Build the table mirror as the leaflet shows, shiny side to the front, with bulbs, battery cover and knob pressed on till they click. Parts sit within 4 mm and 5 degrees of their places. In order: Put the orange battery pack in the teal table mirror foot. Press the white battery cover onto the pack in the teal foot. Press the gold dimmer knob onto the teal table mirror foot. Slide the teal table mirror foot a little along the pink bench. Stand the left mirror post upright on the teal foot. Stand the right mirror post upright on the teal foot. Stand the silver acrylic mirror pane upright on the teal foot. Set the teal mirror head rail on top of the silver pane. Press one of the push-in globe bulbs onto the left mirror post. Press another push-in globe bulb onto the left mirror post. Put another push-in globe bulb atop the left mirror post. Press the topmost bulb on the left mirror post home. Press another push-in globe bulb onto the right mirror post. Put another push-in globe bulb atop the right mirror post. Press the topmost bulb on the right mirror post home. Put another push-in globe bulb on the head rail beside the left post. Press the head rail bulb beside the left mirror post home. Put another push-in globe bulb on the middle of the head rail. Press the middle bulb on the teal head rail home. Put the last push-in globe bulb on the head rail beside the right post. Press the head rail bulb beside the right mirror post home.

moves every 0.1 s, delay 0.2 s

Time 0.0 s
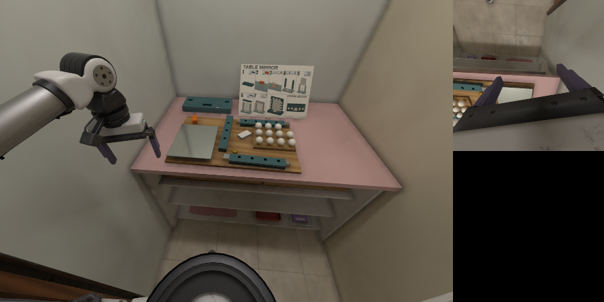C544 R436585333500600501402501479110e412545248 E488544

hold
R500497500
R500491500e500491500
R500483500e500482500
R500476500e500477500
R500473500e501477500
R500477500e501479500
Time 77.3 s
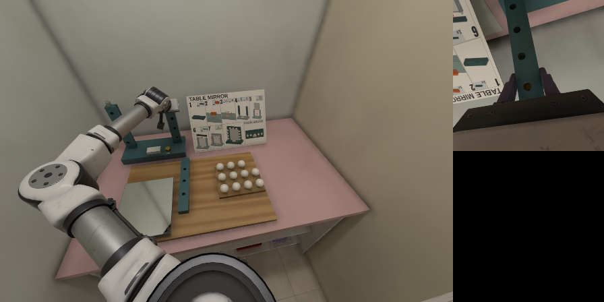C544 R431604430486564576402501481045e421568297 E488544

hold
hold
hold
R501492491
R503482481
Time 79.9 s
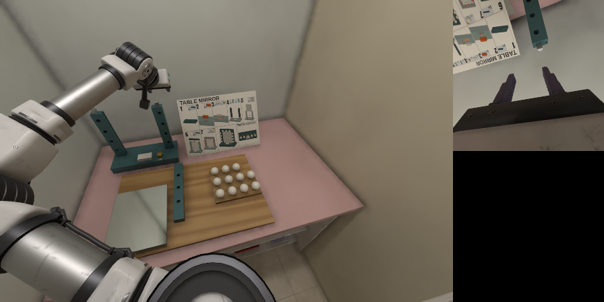C544 R436567407486564576402500482056e416548279 E488544

B544532436
B540528443
B533523453
B523516466
B511508482
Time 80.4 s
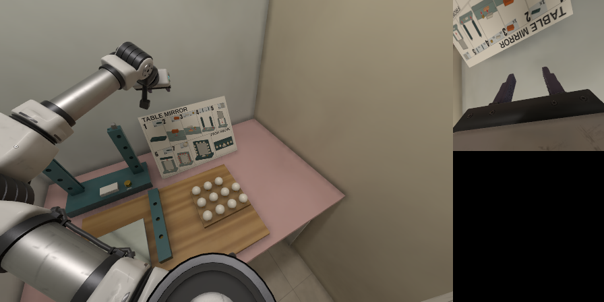C544 R436567407486564576402500482056e417548282 E488544

hold
hold
hold
hold
hold
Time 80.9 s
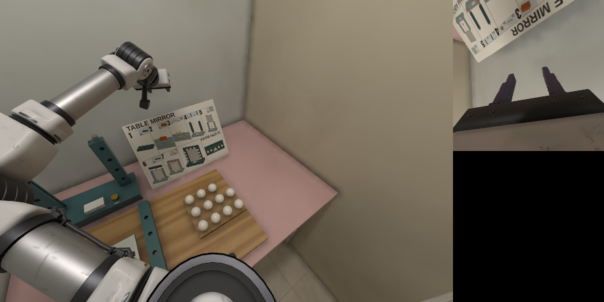C544 R436567407486564576402500482056e416548279 E488544

hold
R500498500501500500472
R500487504504501498500
R499474507508502496500
R498460509513503495500
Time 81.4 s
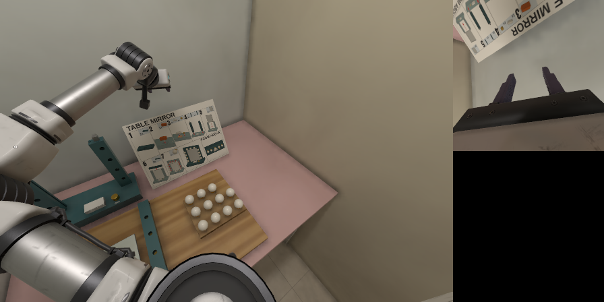C544 R436567407486563576402500482056e416548278 E488544

R497452509516503494500
R495447507517503494500
R493446504518503494500
R491445501518503494500
R491446499518503495500
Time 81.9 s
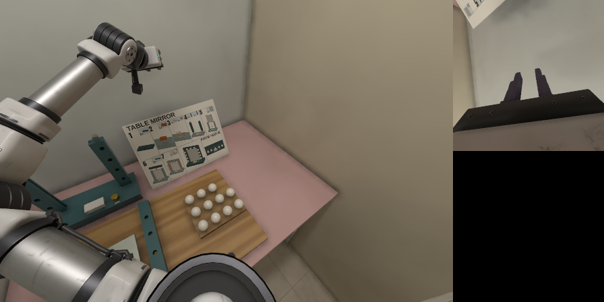C544 R435546411495545589402513488028e415550277 E488544

R489447496518502495500
R487447494519502495500
R486447491519501495500
R485450488518501495500
R484451486518501495500
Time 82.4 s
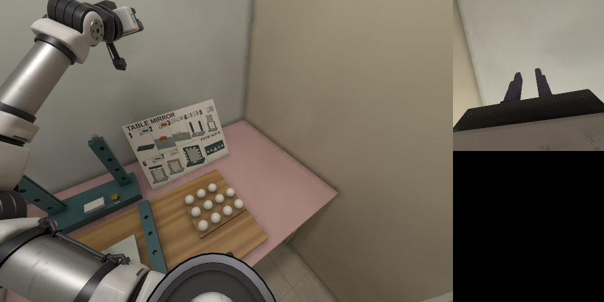C544 R430519410502517599403524498028e413553274 E488544

R483453484519501495500e497513500
R482456482519500495500e497514501
R482458481519500495500e497513500
R482460478519500495500e498513503
R482463477518500495500e499516506
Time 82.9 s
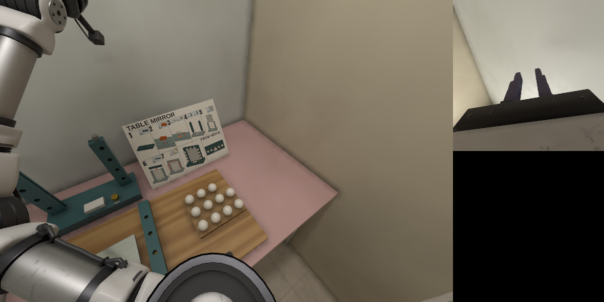C544 R420490401503479598406532510028e412558273 E488544

R481467477518500495500e500520510
R482469476518499494500e501522514
R482473475518499494500e503526518
R483475475519499494500
R482480476518499494500
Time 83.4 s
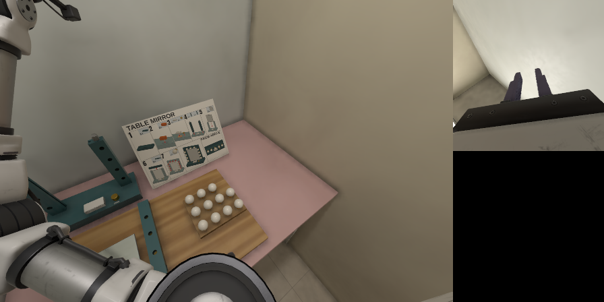C544 R410470388499447585409536521028e411567276 E488544

R483484476518499493500
R484487474518499493500
R485491475518499493500
R486494476518498492500
R487498476517498492500
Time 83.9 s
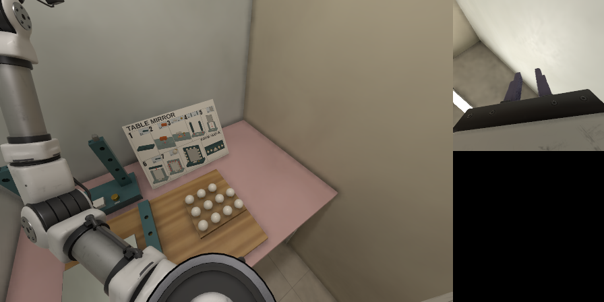C544 R401461376491425565413537531028e417582291 E488544

R488503477517498492500e536523540
R487506476517498491500e540520540
R489510477517498490500
R490513477517498490500
R490517478517498490500
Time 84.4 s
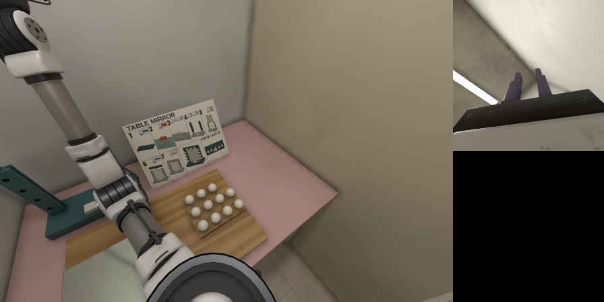C544 R393461361476410536417538541028e433595310 E488544

R491520477516497490500
R491524477516497489500
R492527477516497489500
R493530479515496489500
R494530480513496489500
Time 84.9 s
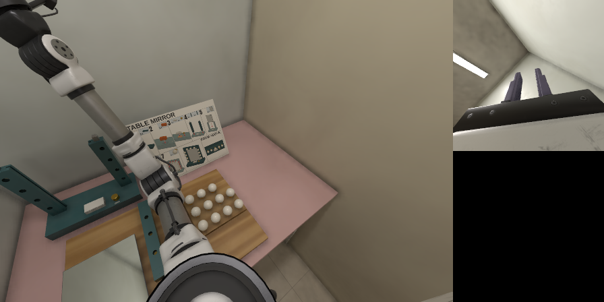C544 R387471348458409507422540549028e454602324 E488544

R495525484510497491500
R497518488508498493500
R498512492505499496500
R500506496503499498500
hold
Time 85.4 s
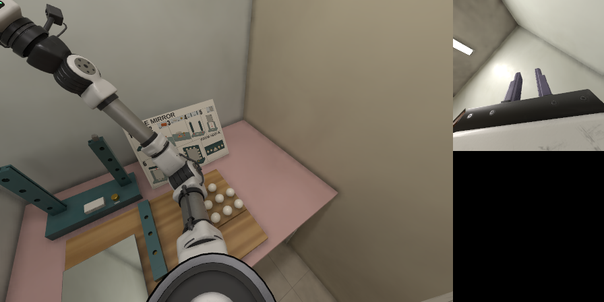C544 R384486339444419486426542553028e470605331 E488544

R500500500
hold
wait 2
R499500500501501500500
R497501500502504499500
R494503500504508499500
